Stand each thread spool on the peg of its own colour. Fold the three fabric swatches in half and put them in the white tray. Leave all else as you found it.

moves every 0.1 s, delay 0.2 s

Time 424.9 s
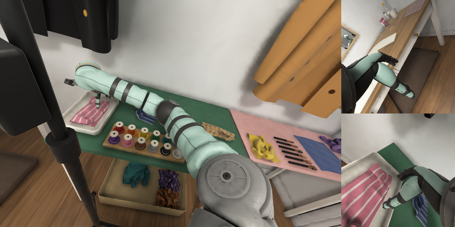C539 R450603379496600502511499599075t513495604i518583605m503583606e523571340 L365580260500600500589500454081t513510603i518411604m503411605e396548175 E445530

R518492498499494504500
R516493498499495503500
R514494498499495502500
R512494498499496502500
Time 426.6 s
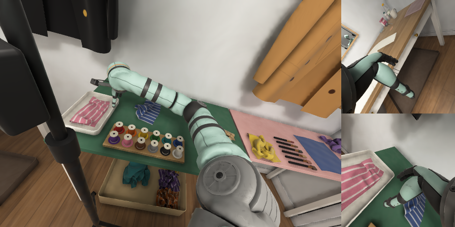C539 R464599378487599499496501600061t513503605i518575605m503577606e544568344 L365580260500600500589500454081t513510603i518411604m503411605e395548175 E445530

R508499506500504499500t500512500i500488500m500488500
R510500507500504499500t500511500i500489500m500488500
R511501508500505498500t500510500i500495500m500494500
R512501510501506498500t500503500i500496500m500494500
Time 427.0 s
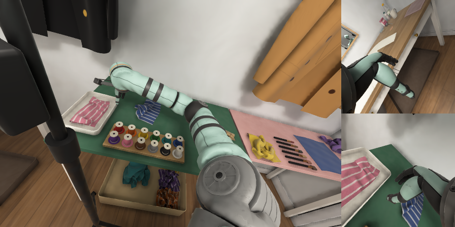C539 R467600381488599499501501600034t513515605i518561605m503563606e546568344 L365580260500600500589500454081t513510603i518411604m503411605e395548175 E445530

R514500512501506498500t500503500
R515501512500506498500t500502499i500497499m500498499
R515501511500506498500t500509498i500493499m500496499
R514502512500507498500t500502500i500499500m500499500
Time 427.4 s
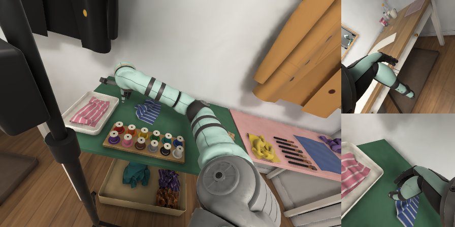C539 R472600386491600500509501600025t513520605i518557605m503557606e547567344 L365580260500600500589500454081t513510603i518411604m503411605e395548175 E445530

R514503512500507498500t500506499i500497500m500497500
R513505511501506498500t500497501i500503501m500501501
R512507510501506498500m500501500
R510508509500506499500
